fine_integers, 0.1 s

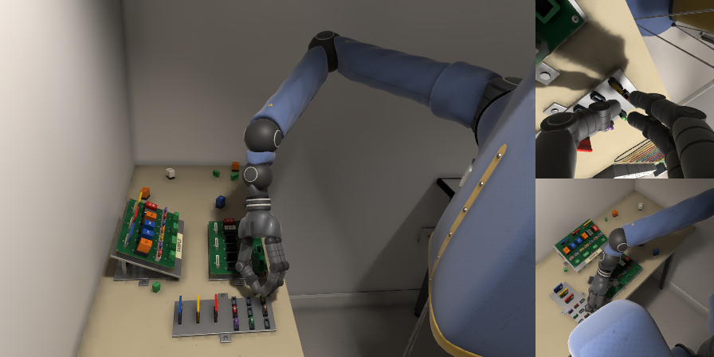R 520 25 58, -28 50 -82, -91 13 39, 8, tips 0 -16 176, 15 15 178, -15 15 178. Base. Camera 312 745 748, 25 -84 -47, -94 -32 7
52049,2474,5789,-18002,22914,9061,842,0,-1632,17649,1517,1463,17778,-1517,1455,17767,0,0,0

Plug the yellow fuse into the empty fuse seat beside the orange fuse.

52049,2432,5526,-18002,22916,9059,820,0,-1578,17652,1517,1472,17773,-1517,1486,17780,3,0,-3
